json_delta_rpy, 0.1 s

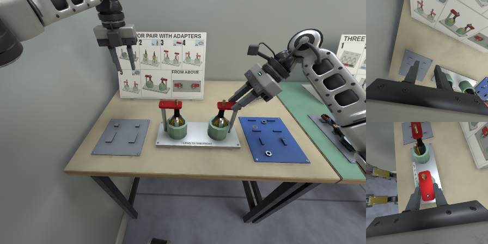R 509 -97 147, -8 59 -80, 99 13 -1, 31. L 586 284 212, 0 0 -100, 29 -96 0, 39. Base. Head 8 44. Camera 121 12 421, 71 10 -69, 14 -99 0

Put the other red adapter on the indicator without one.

{"right": {"rotation": {"roll": -0.2, "pitch": 0.0, "yaw": 0.0}, "grip": 0.40}}
